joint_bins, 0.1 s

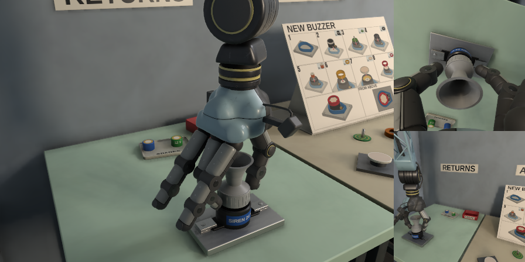R joints 54 29 56 138 -48 33 -64, 481 -40 76, 1 0 -100, -25 97 0, 62, tips 0 -44 176, 30 124 157, 0 41 178, -30 125 157. Torso joints 478. Camera 90 199 374, 84 -37 -39, -41 -91 -2

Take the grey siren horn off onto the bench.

120 123 118 128 137 124 158 104 128 128 128 128 128 128 128 128 128 128 128 128 128
